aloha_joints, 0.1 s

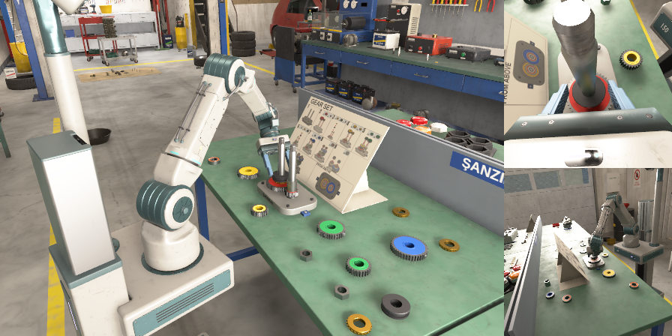R joints -16 39 10 92 -36 87 -31, 520 68 87, -24 -66 -71, -94 33 0, 67. Torso joints 468. Base. Camera -276 -767 644, 56 70 -43, 77 -63 -2
[-0.281, 0.672, 0.167, 1.609, -0.625, 1.515, -0.543, 0.61, 0.468, 0.000, 0.000, 0.000]

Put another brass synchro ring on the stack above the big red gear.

[-0.284, 0.618, 0.172, 1.567, -0.615, 1.594, -0.596, 0.61, 0.468, 0.000, 0.000, 0.000]
